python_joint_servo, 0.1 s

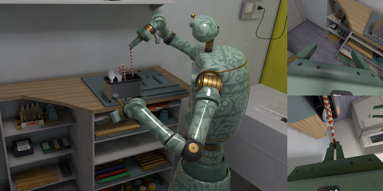R joints 107 46 -59 120 -132 99 13, 513 -119 345, 65 41 -64, -53 85 0, 8. L joints 17 52 -1 122 -138 69 160, 535 299 92, 71 -41 -57, -49 -87 1, 110. Torso joints 274. Base. Camera 228 1472 782, 11 -90 -42, -99 -15 7
right.servo_j([1.860, 0.797, -1.023, 2.100, -2.310, 1.722, 0.223])
right.gripper.move(0.008)
left.servo_j([0.305, 0.912, -0.025, 2.124, -2.401, 1.205, 2.786])
left.gripper.move(0.110)
torso.move(0.274)
base.move(0.000, 0.000, 0.000)

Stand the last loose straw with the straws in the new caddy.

right.servo_j([1.834, 0.797, -1.014, 2.114, -2.341, 1.681, 0.249])
right.gripper.move(0.009)
